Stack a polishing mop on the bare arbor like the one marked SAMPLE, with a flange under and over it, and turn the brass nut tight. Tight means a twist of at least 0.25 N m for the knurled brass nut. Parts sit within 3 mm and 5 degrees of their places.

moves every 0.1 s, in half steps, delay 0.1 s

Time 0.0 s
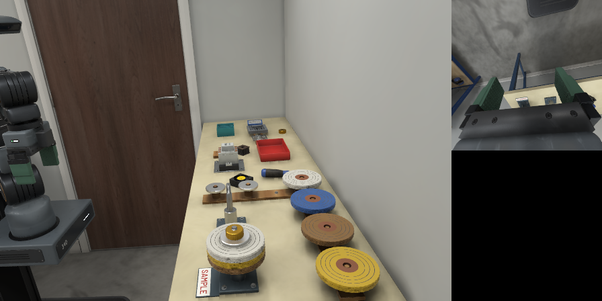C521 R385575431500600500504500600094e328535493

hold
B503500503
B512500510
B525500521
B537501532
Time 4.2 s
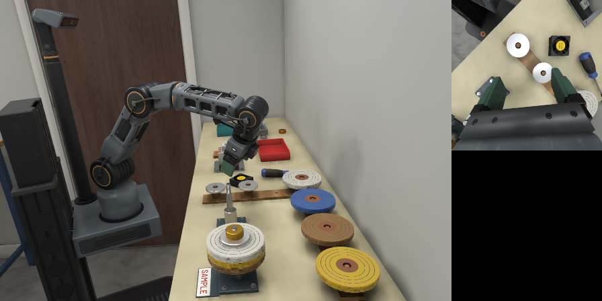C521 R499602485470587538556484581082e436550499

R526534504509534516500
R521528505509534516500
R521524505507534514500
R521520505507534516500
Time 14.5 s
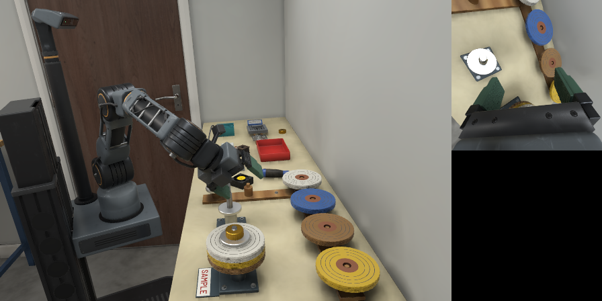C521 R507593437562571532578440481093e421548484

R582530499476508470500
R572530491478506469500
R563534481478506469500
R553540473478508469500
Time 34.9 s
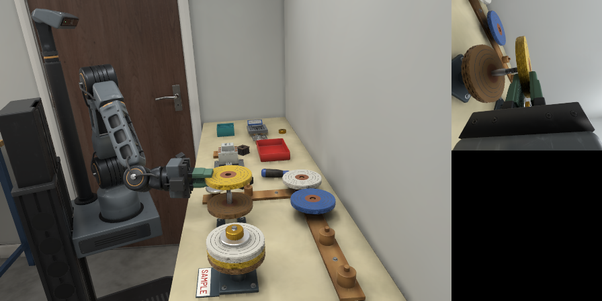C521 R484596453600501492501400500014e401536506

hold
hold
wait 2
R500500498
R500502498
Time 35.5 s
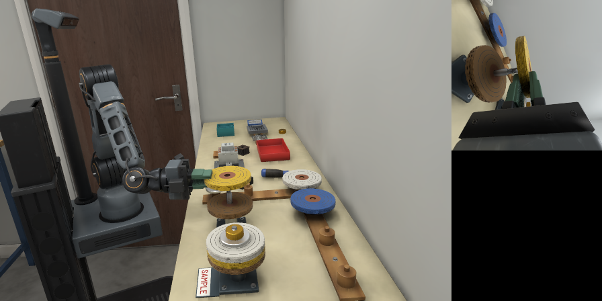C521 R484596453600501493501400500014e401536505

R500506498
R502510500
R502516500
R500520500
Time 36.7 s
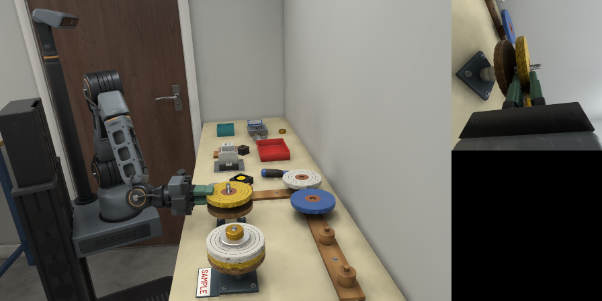C521 R484609453600501493501400500014e407539496

R500504500500500500506
hold
hold
hold
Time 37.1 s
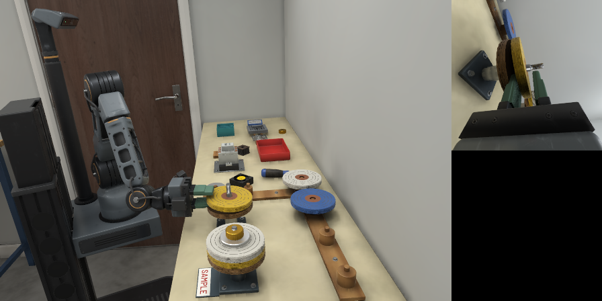C521 R484609453600500493500400500024e408539495

hold
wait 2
R496498501
R487498501
R471498502
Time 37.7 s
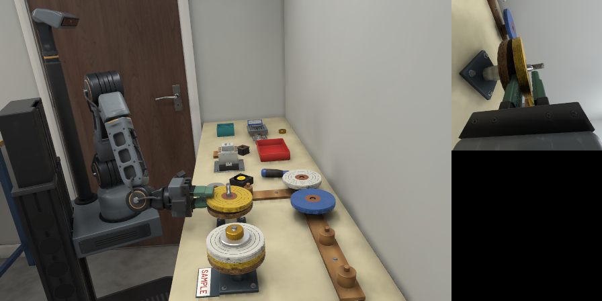C521 R484610453600501493501400500020e408539495

R458496503
R454496504498500500500
R460490506496498499500
R481478510494494501500
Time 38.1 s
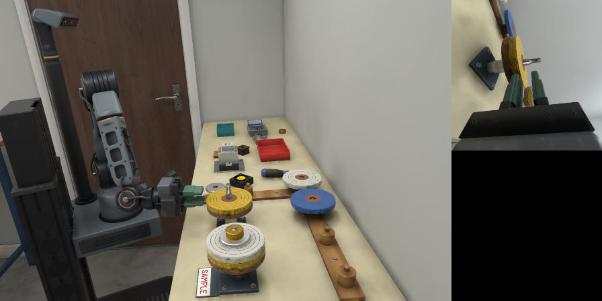C521 R476609453600500493500400501020e405538497

R506460518490490500540
R533438526484486499540
R550424533482486500540
R555416541480486498540
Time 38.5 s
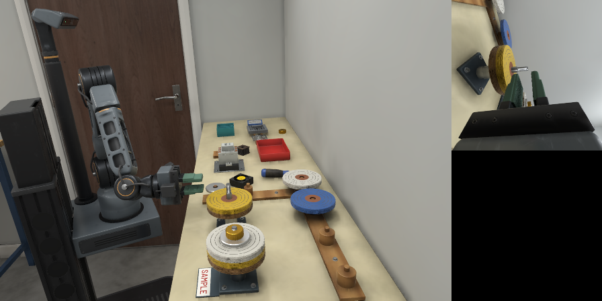C521 R479599457600500501500400510020e401536504

R554418544482486498540
R557440547489484502540
R564466553494484507540
R574500557501484513540
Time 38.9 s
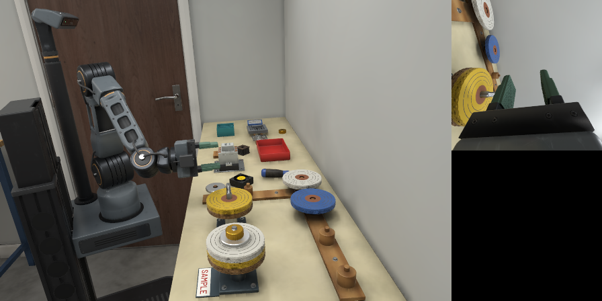C521 R491584467599501512499402520052e397534513

R579524560508484520537
R581542563509486524500
R578548566507488524500
R577554562507490526500
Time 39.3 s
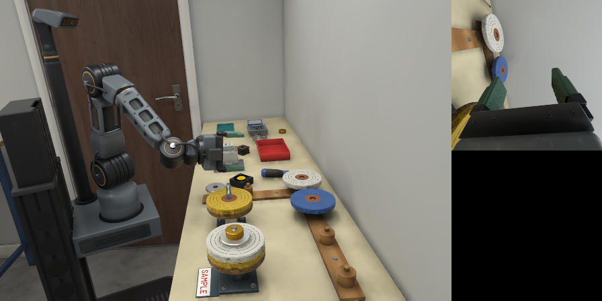C521 R507589480596514522511402517088e402535511

R576560554508496530500
R577566543505502532500
R576570535503508531500
R570568526502510527500
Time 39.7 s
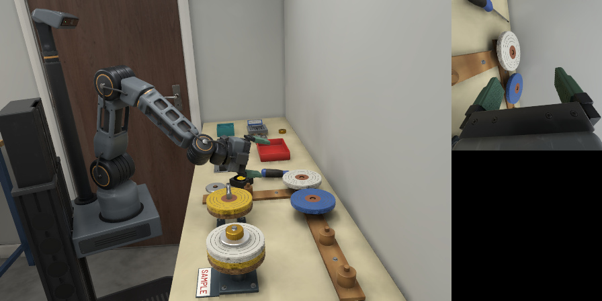C521 R524601491591532525530406513093e413537508

R557560521502508521500
R536544514499506512500
R521530507
hold
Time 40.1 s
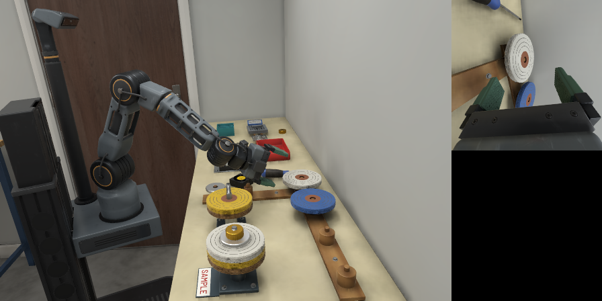C521 R534611495588543520542410510093e424542507

hold
hold
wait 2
R506504501
R514508503
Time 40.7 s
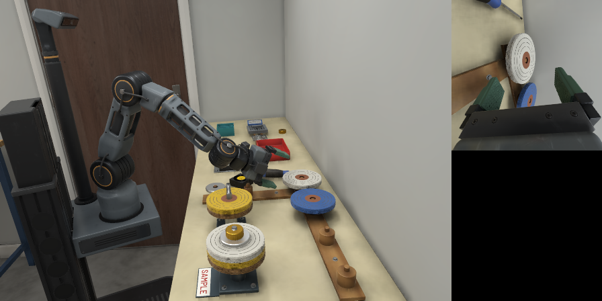C521 R535612495588544520542410510093e426542507

R525512506
R531514507
R531516507
R527514506500500500492
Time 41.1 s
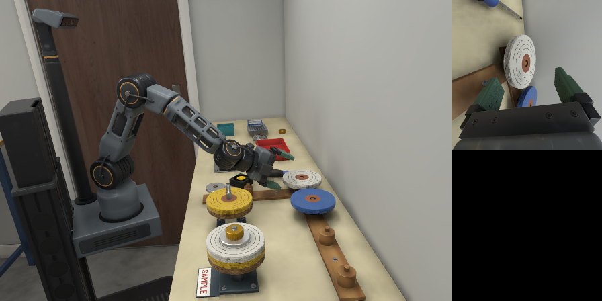C521 R540615496588544520542410510093e430545506

R520510504
R512506503
hold
R502500500500500500492
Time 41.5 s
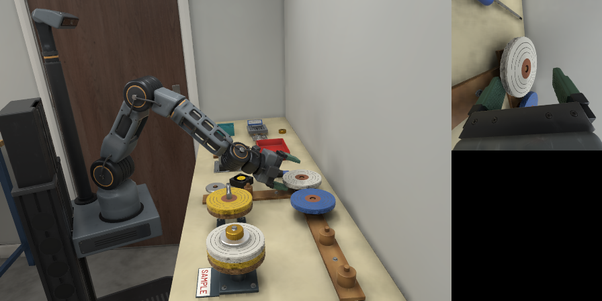C521 R544617497588544520542410510085e434547506

R500500500
R500500500500500500492
hold
R500500500500500500492
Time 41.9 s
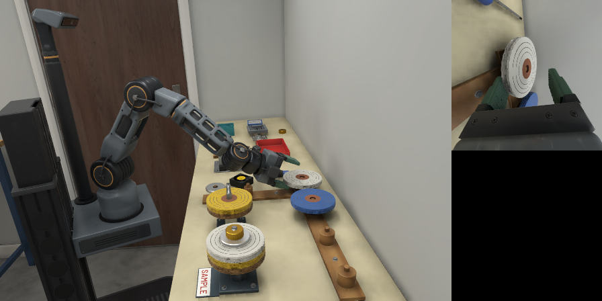C521 R544617497588544520542410510070e434547506

hold
R500500500500500500492
hold
R500498500500500500492
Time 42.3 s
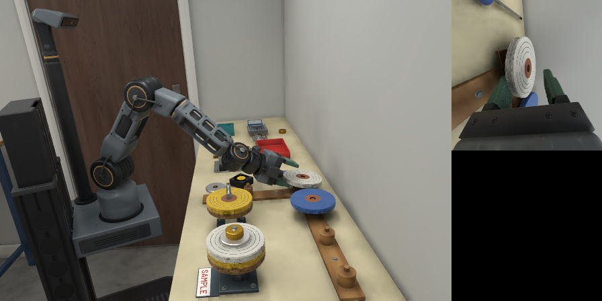C521 R544617497588544520543410510054e434547506

hold
R500500500500500500492
hold
R500500500500500500492
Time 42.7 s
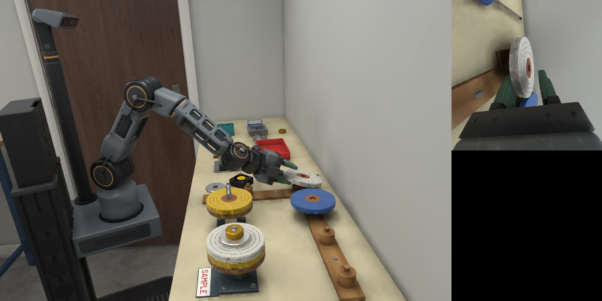C521 R544617497588544520543410510038e434547506

R500500500
R500500500500500500492
hold
R500500500500500500492
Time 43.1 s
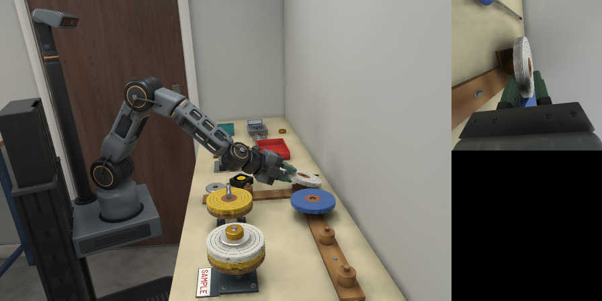C521 R544617497588544520543410510022e434547506

hold
R500500500500500500494
hold
R500502500500500500494
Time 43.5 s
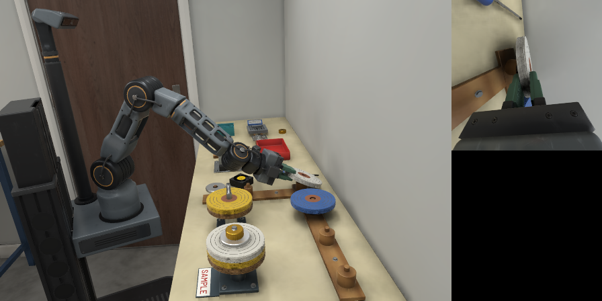C521 R544617497588543520542410510014e434547506

hold
hold
R500494500
R498484498
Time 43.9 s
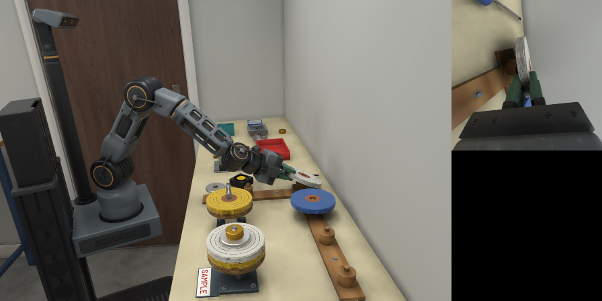C521 R544617497588543520542410510014e434547506

R493466492500502500500
R487452483500504498500
R474442470501504494500
R460438457500506490500
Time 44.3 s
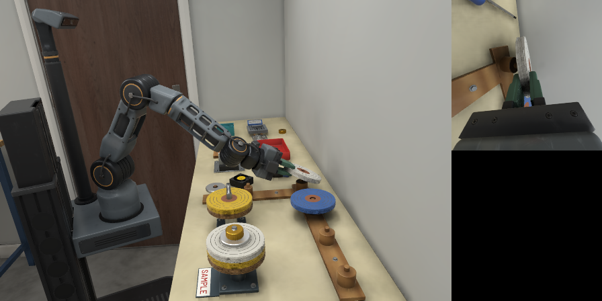C521 R543611495588543519542410510014e430545507

R448438446498508489500
R441440444499508487500
R435442443499508487500
R433446442499508487500
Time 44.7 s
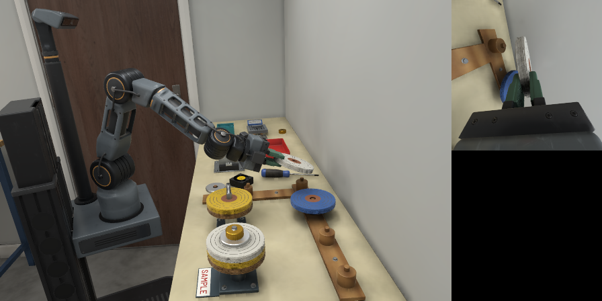C521 R533598485592536514536407508014e419539507

R431452442497508485500
R429460440498506481500
R427468439498504479500
R426476437500504480500
